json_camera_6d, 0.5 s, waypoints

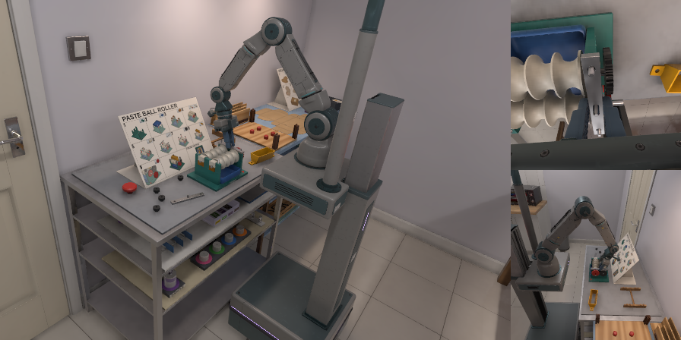R -112 -113 1560, 16 94 29, 58 -33 74, 17. Base. Camera 804, 12 -87 -48
{"arm": {"position": [-0.112, -0.113, 1.560], "rotation": [-0.796, -0.047, 0.604, 0.583, -0.326, 0.744], "gripper": 0.017}, "base": [0.000, 0.000, 0.000]}

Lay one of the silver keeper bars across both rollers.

{"arm": {"position": [-0.112, -0.113, 1.560], "rotation": [-0.796, -0.047, 0.604, 0.583, -0.326, 0.744], "gripper": 0.028}, "base": [0.000, 0.000, 0.000]}
